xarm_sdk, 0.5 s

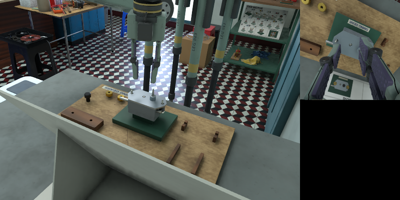R 566 283 156, 0 0 -100, -63 78 0, 34. Camera 967 666 437, -62 -56 -55, -69 72 5
arm.set_servo_cartesian([566.5, 282.9, 155.9, 180.0, 0.1, -141.0])
arm.set_gripper_position(240)

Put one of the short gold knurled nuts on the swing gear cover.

arm.set_servo_cartesian([560.7, 196.5, 109.5, 179.8, -0.1, -121.7])
